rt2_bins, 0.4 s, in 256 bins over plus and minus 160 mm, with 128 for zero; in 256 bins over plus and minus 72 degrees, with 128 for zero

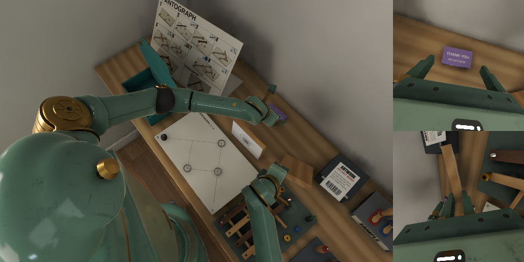R 540 -28 108, 69 20 -69, -60 -38 -71, 18. L 657 192 71, 61 13 -78, 21 -98 0, 108. Base. Camera 223 -139 955, 15 41 -90, 89 -46 -6

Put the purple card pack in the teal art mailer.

0 124 128 166 128 128 128 254 128 128 128 128 128 128 5 128 128 128
